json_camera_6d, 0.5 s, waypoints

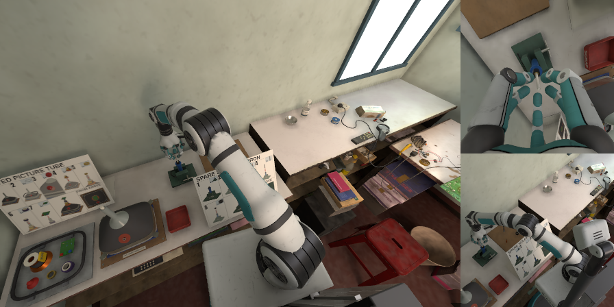R -293 2 936, 4 69 73, -79 47 -40, 31, tips 0 -23 147, 22 -7 146, 14 19 146, -13 20 146, -22 -6 146. Base. Camera 942, 0 -63 -77
{"arm": {"position": [-0.293, 0.002, 0.936], "rotation": [0.613, 0.557, -0.560, -0.789, 0.468, -0.398], "gripper": 0.031, "thumb": [0.000, -0.023, 0.147], "index": [0.022, -0.007, 0.146], "middle": [0.014, 0.019, 0.146], "ring": [-0.013, 0.020, 0.146], "little": [-0.022, -0.006, 0.146]}, "base": [0.000, 0.000, 0.000]}

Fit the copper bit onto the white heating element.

{"arm": {"position": [-0.210, -0.018, 0.942], "rotation": [0.498, 0.699, -0.513, -0.852, 0.285, -0.439], "gripper": 0.038, "thumb": [0.000, -0.026, 0.147], "index": [0.025, -0.008, 0.147], "middle": [0.016, 0.022, 0.147], "ring": [-0.016, 0.022, 0.146], "little": [-0.025, -0.008, 0.147]}, "base": [0.000, 0.000, 0.000]}
